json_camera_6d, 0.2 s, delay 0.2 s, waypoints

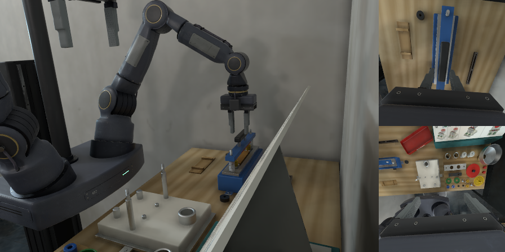R -183 -161 525, 7 96 26, -44 26 -86, 110. L 170 13 948, 8 96 26, 89 5 -45, 38. Base. Camera 445, -7 -96 -26
{"right": {"position": [-0.183, -0.161, 0.525], "rotation": [0.896, 0.053, -0.442, -0.439, 0.264, -0.859], "gripper": 0.110}, "left": {"position": [0.170, 0.013, 0.948], "rotation": [0.447, -0.264, 0.855, 0.891, 0.049, -0.451], "gripper": 0.038}, "base": [0.000, 0.000, 0.000]}

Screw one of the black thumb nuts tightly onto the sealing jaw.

{"right": {"position": [-0.183, -0.161, 0.525], "rotation": [0.896, 0.052, -0.442, -0.439, 0.264, -0.859], "gripper": 0.110}, "left": {"position": [0.161, -0.012, 1.065], "rotation": [0.444, -0.267, 0.855, 0.892, 0.049, -0.448], "gripper": 0.044}, "base": [0.001, 0.000, 0.001]}
